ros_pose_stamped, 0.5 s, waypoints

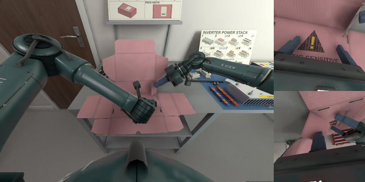R 502 -109 876, -1 76 -65, -100 -3 -1, 0. L 431 -19 818, 75 -1 -67, -2 -100 0, 110. Base. Head 0 42. Camera 111 0 1182, 75 0 -67, 0 -100 0
right_pose: {position: {x: 0.5023, y: -0.1089, z: 0.8758}, orientation: {x: -0.653, y: 0.631, z: 0.297, w: 0.296}}
right_gripper: {position: 0.0000}
left_pose: {position: {x: 0.4312, y: -0.0192, z: 0.8181}, orientation: {x: 0.913, y: -0.009, z: 0.408, w: 0.003}}
left_gripper: {position: 0.1096}
base: {forward: 0.0000, left: 0.0000, turn_left: 0.000}
head: {pan: -0.001, tilt: 0.732}

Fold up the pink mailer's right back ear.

right_pose: {position: {x: 0.5048, y: -0.1224, z: 0.8779}, orientation: {x: -0.652, y: 0.631, z: 0.298, w: 0.296}}
right_gripper: {position: 0.0002}
left_pose: {position: {x: 0.4295, y: -0.0163, z: 0.8036}, orientation: {x: 0.920, y: -0.015, z: 0.390, w: -0.011}}
head: {pan: 0.001, tilt: 0.730}
